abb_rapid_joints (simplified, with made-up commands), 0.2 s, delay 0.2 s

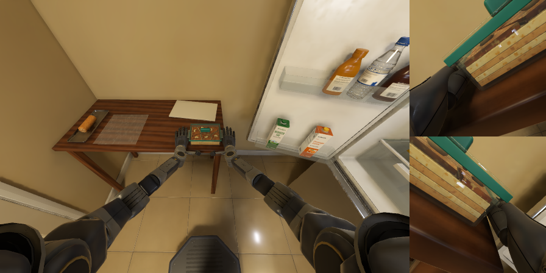R joints 13 38 -61 34 -63 -25 112, 704 -156 79, 52 -4 -86, 85 -7 52, 26, tips 50 106 75, 26 140 101, 4 153 102, -18 145 97, -39 120 89. L joints 4 39 -54 30 -67 -24 114, 710 117 80, 52 2 -86, -85 -5 -52, 28, tips 51 -105 75, 27 -143 97, 5 -153 102, -18 -145 98, -40 -123 85. Torso joints 680. Base. Head -1 48. Camera 114 -2 811, 67 -2 -75, -2 -100 0
T_ROB_R: MoveAbsJ [12.6,38.2,-61.2,34.3,-62.6,-24.7,112.2], v10, fine, tool0;
T_ROB_R: g_MoveTo 26.1;
T_ROB_R: Set_thumb [49.5,105.8,75.0];
T_ROB_R: Set_index [26.2,140.4,100.8];
T_ROB_R: Set_middle [4.5,153.4,101.9];
T_ROB_R: Set_ring [-17.6,145.0,97.3];
T_ROB_R: Set_little [-39.3,120.2,88.7];
T_ROB_L: MoveAbsJ [4.2,39.2,-53.7,29.8,-66.7,-24.2,114.1], v10, fine, tool0;
T_ROB_L: g_MoveTo 28.2;
T_ROB_L: Set_thumb [51.1,-105.0,74.7];
T_ROB_L: Set_index [26.6,-143.3,96.7];
T_ROB_L: Set_middle [4.6,-153.1,101.7];
T_ROB_L: Set_ring [-17.7,-144.5,97.6];
T_ROB_L: Set_little [-39.6,-122.6,84.9];
Set_torso [680.4];
Set_base [0.0,0.0,0.0];
Set_head [-1.4,48.0];

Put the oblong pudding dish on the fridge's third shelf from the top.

T_ROB_R: MoveAbsJ [12.6,39.0,-62.2,34.3,-63.7,-21.8,112.3], v60, fine, tool0;
T_ROB_R: g_MoveTo 29.2;
T_ROB_R: Set_thumb [58.7,102.5,74.3];
T_ROB_R: Set_index [26.4,143.2,97.2];
T_ROB_R: Set_middle [4.0,152.9,101.6];
T_ROB_R: Set_ring [-17.5,144.9,97.8];
T_ROB_R: Set_little [-39.2,122.2,85.5];
T_ROB_L: MoveAbsJ [4.6,39.9,-55.0,29.9,-68.5,-20.7,115.3], v60, fine, tool0;
T_ROB_L: g_MoveTo 29.0;
T_ROB_L: Set_thumb [56.5,-104.0,73.0];
T_ROB_L: Set_index [26.6,-143.4,96.6];
T_ROB_L: Set_middle [4.8,-153.6,102.2];
T_ROB_L: Set_ring [-17.8,-144.5,97.6];
Set_base [0.0,-0.1,0.0];
